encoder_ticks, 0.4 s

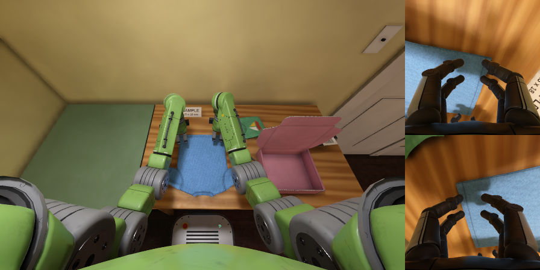R joints -14 14 28 65 128 137 -28, 554 -84 52, 0 0 -100, -99 17 0, 32, tips 18 -24 147, 18 24 147, -18 24 147, -18 -24 147. L joints -10 7 37 64 53 -138 -106, 539 112 54, 0 -1 -100, 98 19 0, 32, tips 18 24 147, 18 -24 147, -18 -24 147, -18 24 147. Torso joints 723. Base. Head 0 57. Camera 103 0 756, 54 0 -84, 0 -100 0
1894,2212,2372,2783,3508,3604,1727,32,18,-24,147,18,24,147,-18,24,147,-18,-24,147,1929,2126,2473,2775,2649,477,844,32,18,24,147,18,-24,147,-18,-24,147,-18,24,147,723,0,0,2048,2048,2699

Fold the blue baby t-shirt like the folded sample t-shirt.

1856,2240,2346,2787,3495,3621,1914,31,18,-23,147,18,23,146,-18,24,147,-18,-24,146,1943,1991,2586,2822,2690,423,1048,31,18,24,147,18,-23,147,-18,-24,147,-18,24,147,723,0,0,2048,2049,2699
